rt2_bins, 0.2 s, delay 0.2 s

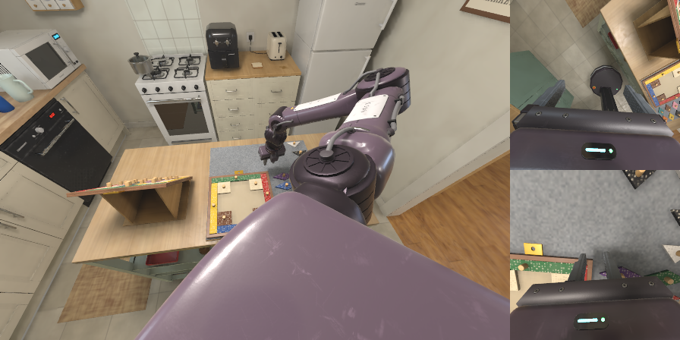R 333 -560 78, 15 -14 -98, -65 -76 0, 32. L 510 222 452, 0 0 -100, 0 -100 0, 110. Base. Head -57 52. Camera 95 -65 719, 33 -51 -79, -84 -54 0

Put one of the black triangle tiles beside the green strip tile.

0 140 85 124 124 122 135 182 128 128 128 128 128 128 0 128 128 128 128 128
